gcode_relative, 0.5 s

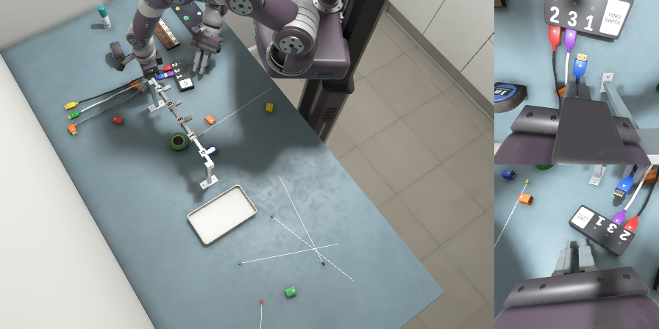R 326 24 29, 28 62 -73, 91 -41 0, 14. L 482 80 50, -1 0 -100, -36 93 0, 6. Base. Camera 239 924 1292, -5 -39 -92, -100 2 5

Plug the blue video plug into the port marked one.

T2 G91 G1 X-11.1 Y-3.7 Z-20.9 A0.0 B0.0 C0.0 S0.0
